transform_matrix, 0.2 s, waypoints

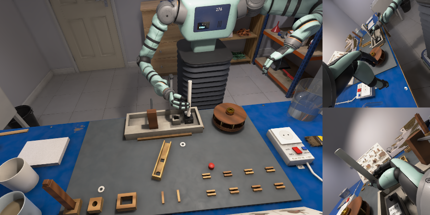R 511 -199 138, 50 87 1, 86 -50 7, 9, tips 10 28 104, 18 48 105, 4 50 106. L 425 201 211, 0 0 -100, -33 94 0, 56, tips 13 -5 105, 18 -74 105, 4 -73 105. Base. Camera 1108 -329 650, -75 1 -66, 8 99 -7
right matrix: -0.063 0.863 0.501 0.511 0.028 -0.501 0.865 -0.199 0.998 0.069 0.007 0.138; gripper: 0.009; thumb: 0.010 0.028 0.104; index: 0.018 0.048 0.105; middle: 0.004 0.050 0.106
left matrix: -0.943 -0.332 0.000 0.425 -0.332 0.943 -0.002 0.201 0.001 -0.002 -1.000 0.211; gripper: 0.056; thumb: 0.013 -0.005 0.105; index: 0.018 -0.074 0.105; middle: 0.004 -0.073 0.105
base: 0.000 0.000 0.000

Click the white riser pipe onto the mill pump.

right matrix: 0.046 0.864 0.501 0.512 0.002 -0.501 0.865 -0.199 0.999 -0.039 -0.025 0.136; gripper: 0.000; thumb: 0.015 0.059 0.088; index: 0.016 0.028 0.095; middle: 0.004 0.038 0.100
left matrix: -0.943 -0.332 -0.001 0.425 -0.332 0.943 -0.001 0.201 0.001 -0.001 -1.000 0.211; thumb: 0.012 -0.004 0.105
